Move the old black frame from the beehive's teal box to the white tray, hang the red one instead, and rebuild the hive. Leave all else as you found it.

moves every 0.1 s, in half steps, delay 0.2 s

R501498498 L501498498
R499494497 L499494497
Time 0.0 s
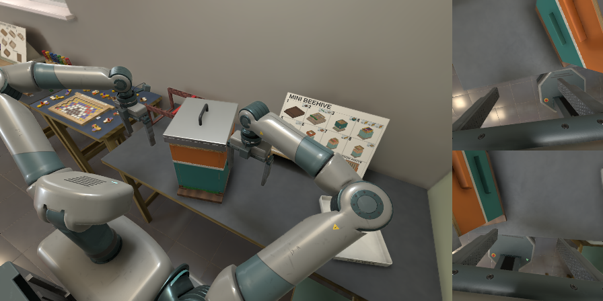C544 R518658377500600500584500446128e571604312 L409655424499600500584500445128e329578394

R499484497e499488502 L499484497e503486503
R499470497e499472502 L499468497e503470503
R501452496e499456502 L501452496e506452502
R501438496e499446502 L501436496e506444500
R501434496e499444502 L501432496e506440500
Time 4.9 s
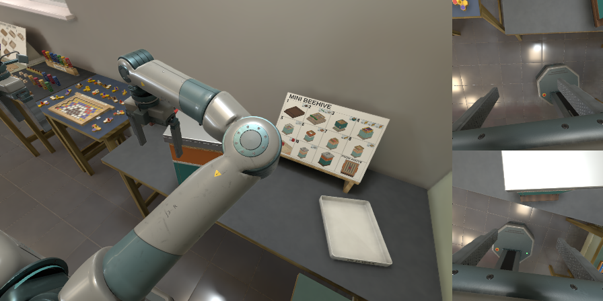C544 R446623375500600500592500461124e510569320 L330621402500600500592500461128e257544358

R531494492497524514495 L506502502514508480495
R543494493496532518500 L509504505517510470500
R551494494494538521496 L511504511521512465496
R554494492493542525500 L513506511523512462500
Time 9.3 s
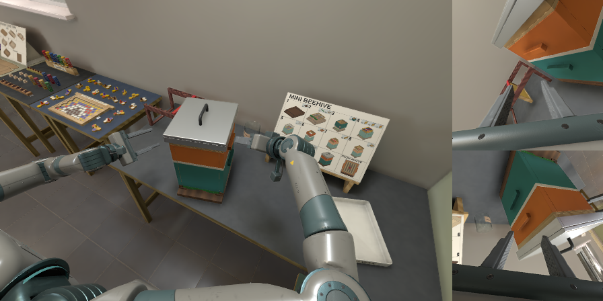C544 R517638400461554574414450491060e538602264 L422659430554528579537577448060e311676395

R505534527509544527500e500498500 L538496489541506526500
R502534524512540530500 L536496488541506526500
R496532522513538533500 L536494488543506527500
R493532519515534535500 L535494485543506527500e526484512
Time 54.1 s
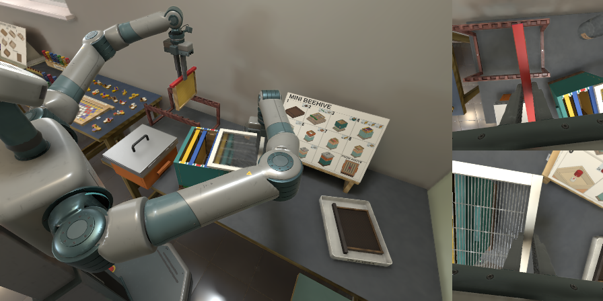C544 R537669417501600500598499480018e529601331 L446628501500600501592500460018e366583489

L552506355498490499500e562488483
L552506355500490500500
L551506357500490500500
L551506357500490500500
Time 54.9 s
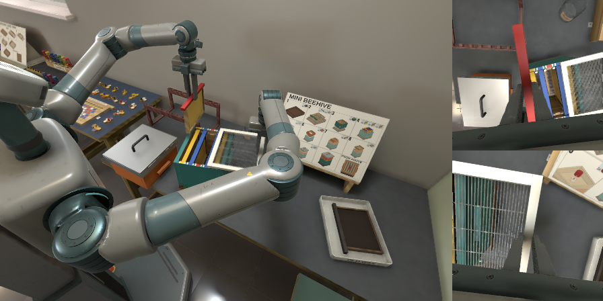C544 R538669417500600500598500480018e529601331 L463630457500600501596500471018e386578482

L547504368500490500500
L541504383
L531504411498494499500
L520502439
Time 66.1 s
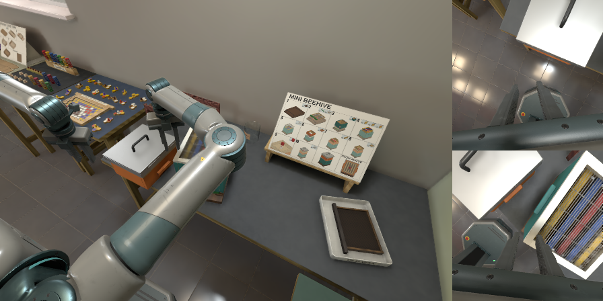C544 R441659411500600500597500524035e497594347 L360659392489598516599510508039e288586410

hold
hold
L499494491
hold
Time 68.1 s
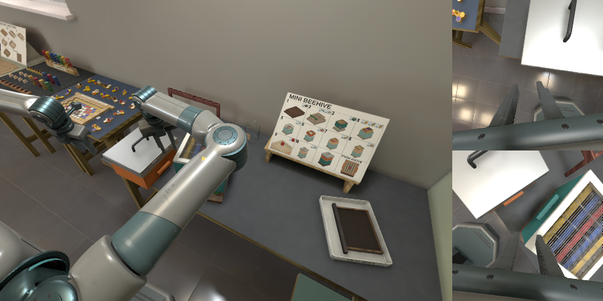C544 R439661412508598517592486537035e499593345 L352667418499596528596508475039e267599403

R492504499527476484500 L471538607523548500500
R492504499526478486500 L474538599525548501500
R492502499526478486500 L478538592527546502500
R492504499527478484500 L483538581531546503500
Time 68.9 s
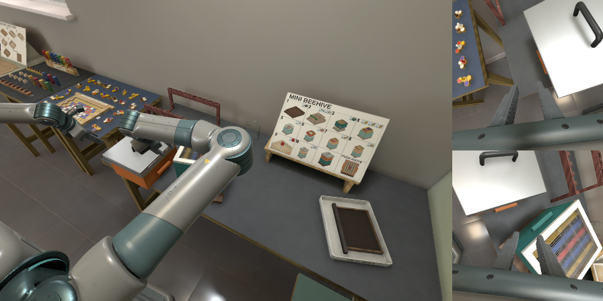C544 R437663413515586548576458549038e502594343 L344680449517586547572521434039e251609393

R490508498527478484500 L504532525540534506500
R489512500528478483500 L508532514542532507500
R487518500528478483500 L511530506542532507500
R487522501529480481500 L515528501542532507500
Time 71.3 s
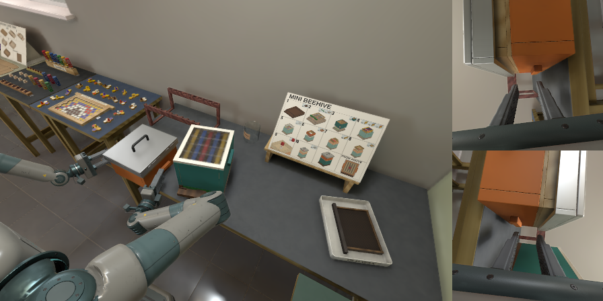C544 R422707417512504599503400503038e487664340 L353708454574503567502600494039e251644386

R499506497
hold
hold
L501498498
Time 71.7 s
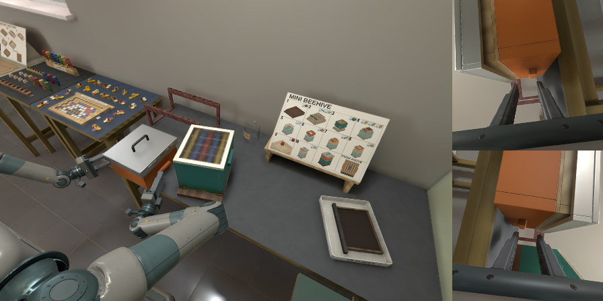C544 R421710417511500599500400500038e487668337 L354710453577500564500600500039e252645387

hold
R501498498 L503498499500500500497
R502504505 L507504503
R503512516500500500495 L514512509
R501518530 L528518517500500500497
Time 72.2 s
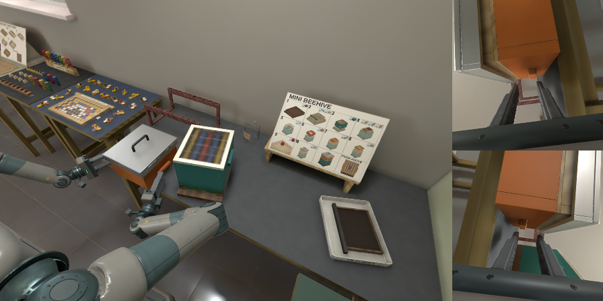C544 R421710417511500599500400500038e487668337 L354710453577500564500600500036e252645387

R498520544 L540520524
R494516555e471498521 L553514524
R491508559e469494525 L556508523
R489500552e471492526 L552500515
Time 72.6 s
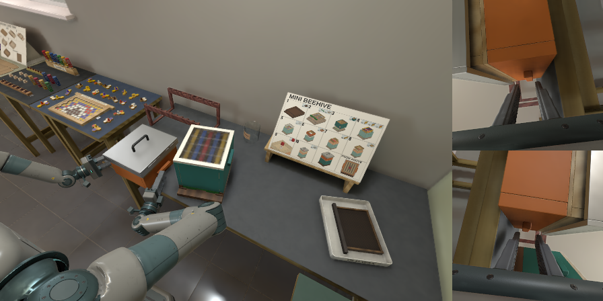C544 R421713423511500599500400500033e485669338 L359713457577500564500600500033e257649390

R490498539 L543498510
R494496523 L528496504
R496496511
hold
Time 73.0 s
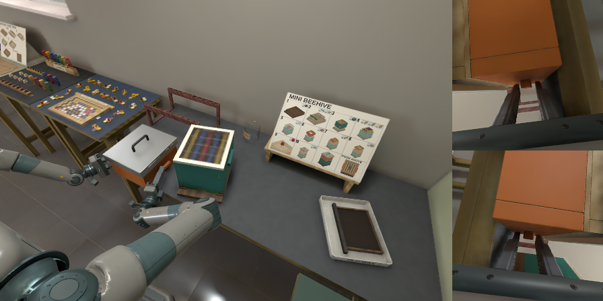C544 R420714430511500599500400500033e481668342 L366714459577500564500600500033e262651392

R496498500500500500466 L508496496500500500467
hold
hold
L507496494
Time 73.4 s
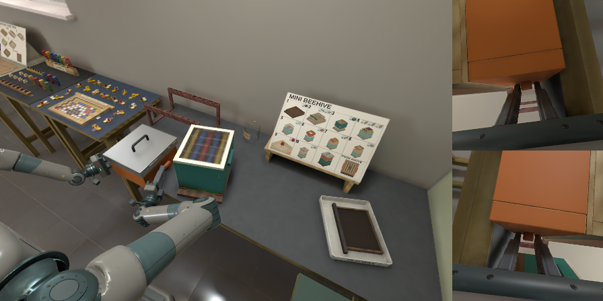C544 R420714431512500599500400500018e480668342 L366714460577500564500600500019e262651392

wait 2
R496488500 L507488494
R496478500 L507478494e500486506
R496456500 L507458494
R496432500 L507432494
R496400499e523448517 L508400495
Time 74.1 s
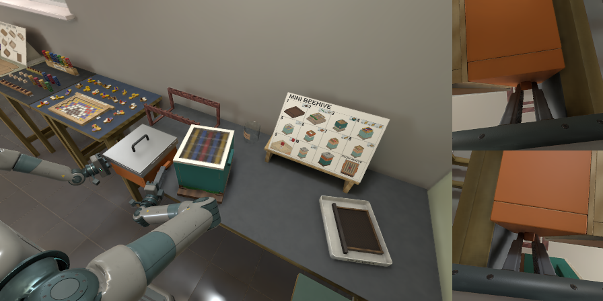C544 R420713431512502599500400502019e481668342 L366713460577501564499600499019e261650393

R497378497e528436521 L509376493
R501358496e535424521 L515358493
R506348496e540418519 L518348492
R510342495e541412515 L522340491
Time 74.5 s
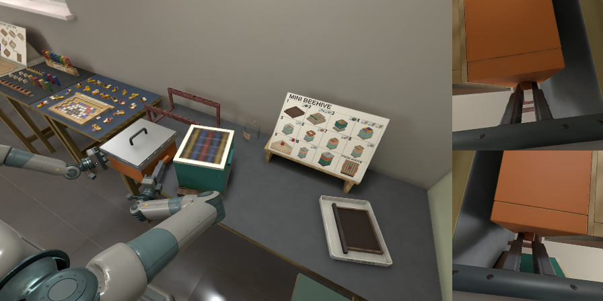C544 R420699431512503599500400503019e486659344 L366699460577502564498600498019e255641391

R512338496e540410513 L523338489
R515336495e539406510 L526336488
R517338494e543404505 L530338488
R533344493506496500500e552400492 L543342482
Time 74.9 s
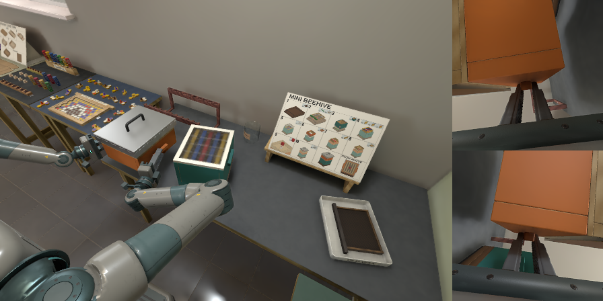C544 R423676431512503599500400503019e493646346 L369677459576503565498600498019e249631389

R553352490506494500500e569400470 L560350477506498496500
R581374488506490500500e591404440 L587370468506496496500
R606398484506488500500e608414410 L611394460506494496500
R627432481506486500500e616432383 L628428454504492495500
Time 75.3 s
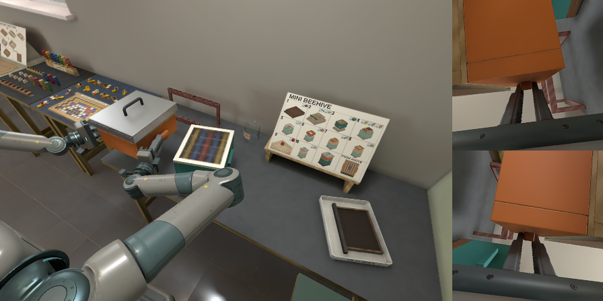C544 R430656430510503599500400503019e503630342 L375656458575502566498600499019e250623391

R637456481506484500500e612446367 L638454449504490495500
R642478480504484500500e602462357 L644478447503490497500
R644488481504484500500e589476354 L646488446503490497500
R644494481504486500500e578486354 L646494446503490497500
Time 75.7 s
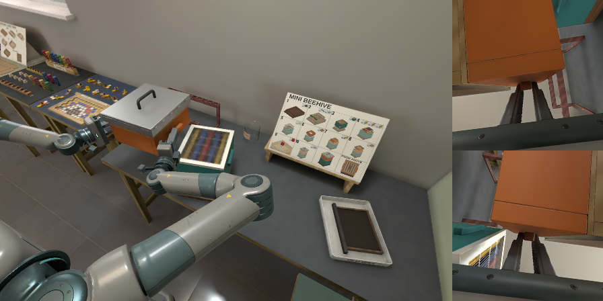C544 R451649428502501600500400501019e521620323 L395649452569501572499600499019e267621404

R644496481504486500500e562492363 L647496444503490497500
R644496481504486500500e548502371 L647496444503490497500
R641496482504486500500e538508382 L646496446503490497500
R637496483504486500500e526520395 L642496446503490497500
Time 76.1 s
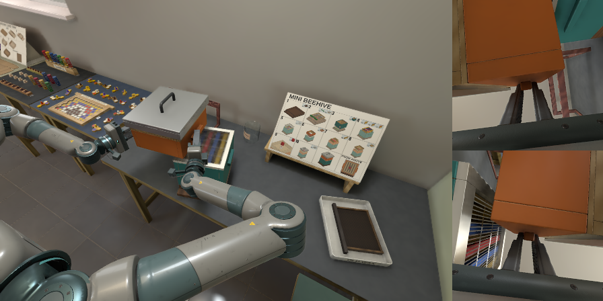C544 R474650426493501600500400501019e533618300 L416650445563501578499600499019e295626415

R628500484503488499500e519528409 L635498448503492499500
R610496485503490499500e512532428 L617496454503494499500
R590496489503492499500e506532449 L600494460503496499500
R563494491e502524471 L573494470503498497500
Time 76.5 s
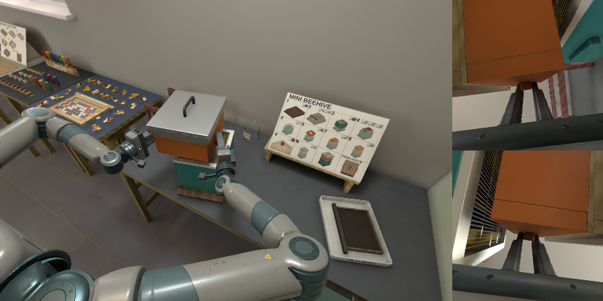C544 R496651424484501599501400501019e537621283 L437651438557501582499600499019e323631417

R540490496503498499500 L549490478
R518490498 L529488485503502497500
L515486488
hold
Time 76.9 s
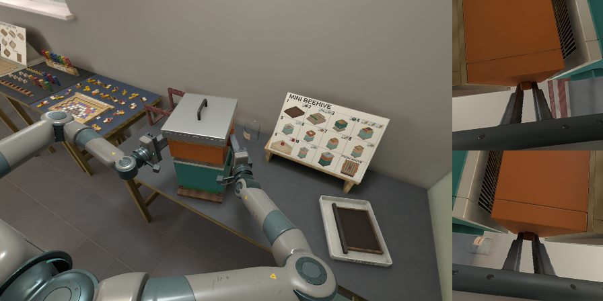C544 R506652423481501598500400501019e537624277 L446652436555502584498600499019e335634416

hold
hold
hold
R489494502 L503494493
R489502502 L500504494
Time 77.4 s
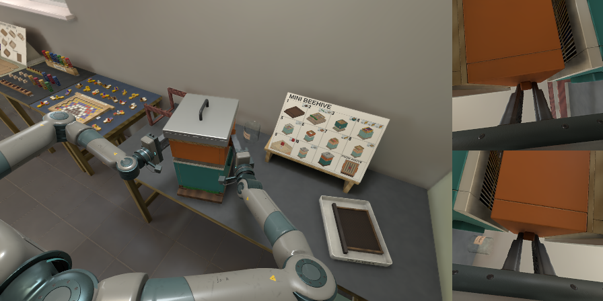C544 R507652423481501598500400501019e537624277 L447652435554502584498600499019e336634416

R486514503 L500514494
R488520504 L500520496
R490520503 L498520495e499512497
R493516502 L498516493e499512497
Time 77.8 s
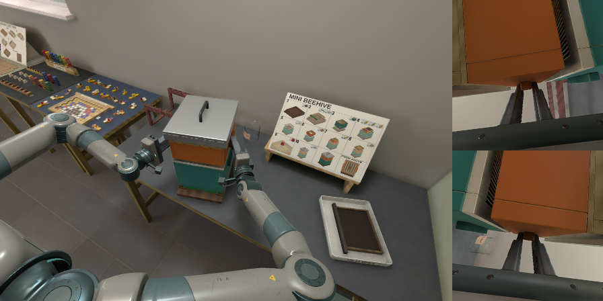C544 R506656423482501598500400501019e537626277 L446656436555502584498600499019e335636415

L498506493
hold
R493500502
hold
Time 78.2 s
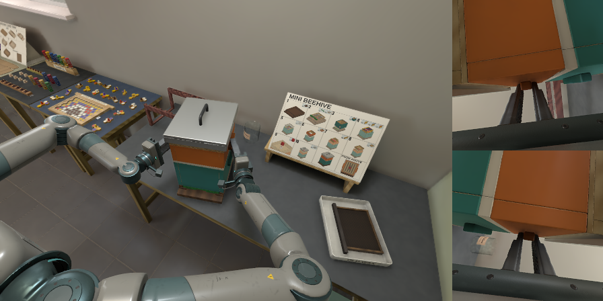C544 R506658423482500598500400500019e537628278 L446658435555500584499600500019e335637415

hold
R493500502500500500515 L500500496501502498515
hold
hold
hold
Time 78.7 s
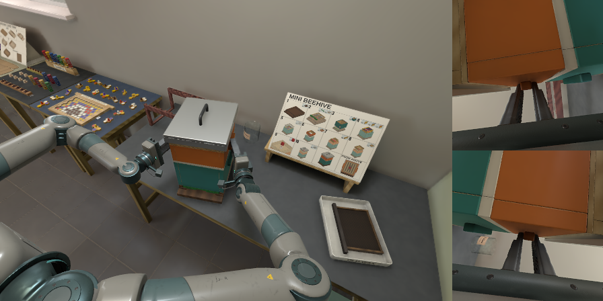C544 R506659423482500598500400500034e537628279 L446658435555500583499600500034e335638415

R496496494500500500504 L494496493500502500504
R500496487 L487496489
R510496472500500500514 L473496481500502500514
R526494452 L454496470
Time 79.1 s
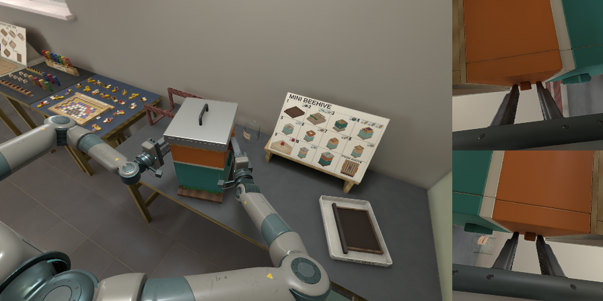C544 R506658423482500598500400500038e537628278 L446658435555500583500600500038e335638415

R540494432500500500520 L433498456500500500520e458506504
R554494411 L412498444e450508503
R557496404500500500513 L405498439501500498514e446510501
R556498408 L409496441
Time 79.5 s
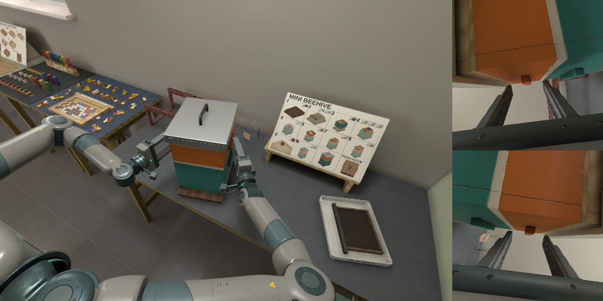C544 R511658416482500598500400500072e538627269 L439658430556500583499600500072e329639415

R545498425500500500505 L425496451501500498504
R534498444 L442498466
R520498465 L463500478
L478498490
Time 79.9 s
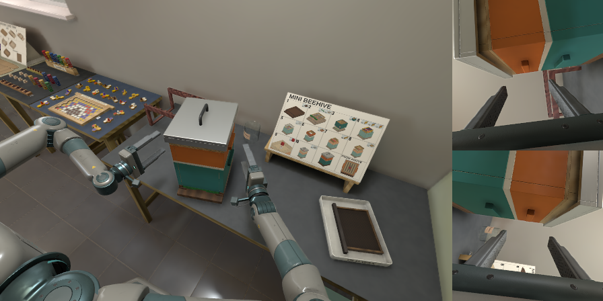C544 R520658402483500598500400500090e538624257 L426658421556500583500600500090e322641415

L489498494
hold
hold
hold
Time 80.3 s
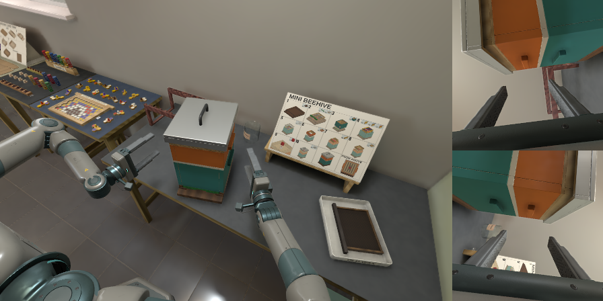C544 R522658399482500598500400500090e538623255 L423658419556500583500600500090e320642415

hold
R496496499
R494496500 L496498500
hold
R494496500
L496498499
hold
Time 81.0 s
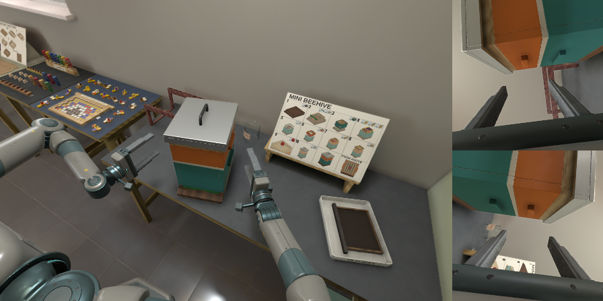C544 R521658399482500598500400500090e538623255 L423658419556500583500600500090e320642415

hold
hold
hold
hold
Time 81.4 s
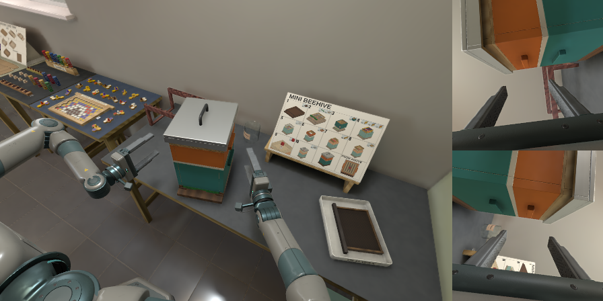C544 R521658399482500598501400500090e538623255 L423658419556500583500600500090e320642415

hold
hold
hold
hold
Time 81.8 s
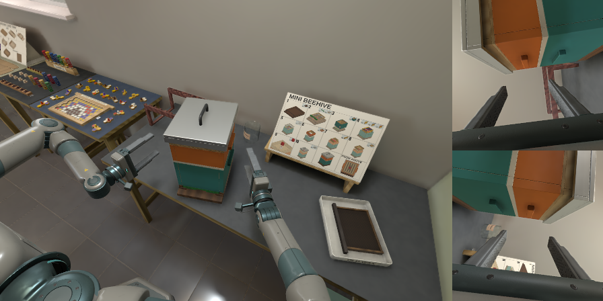C544 R521658399482500598500400500090e538623255 L423658419556500583500600500090e320642415

done
